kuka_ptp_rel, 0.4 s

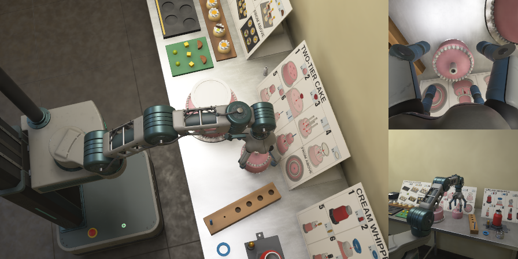R joints 36 -28 46 54 0 80 -44, 690 -167 922, 0 0 -100, 81 59 0, 126, tips 0 -73 158, 73 0 157, 0 73 158, -73 0 158. Torso joints 526. Base. Camera 471 -631 2286, 2 40 -92, 97 -21 -7

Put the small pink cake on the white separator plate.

PTP_REL {A1 1.20, A2 -1.53, A3 1.18, A4 3.66, A5 -0.09, A6 -4.84, A7 0.43}
